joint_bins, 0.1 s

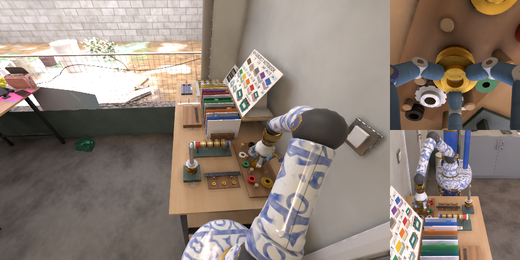R joints 36 39 13 97 -11 45 -108, 502 -218 50, 0 1 -100, 1 100 1, 30, tips 0 -23 132, 20 11 131, -20 12 131. Torso joints 504. Base. Camera 23 146 735, 73 -4 -68, -5 -100 0

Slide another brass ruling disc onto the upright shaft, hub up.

128 120 130 128 130 136 128 27 128 128 128 128 128 128 128 128 128 128 128 128 128
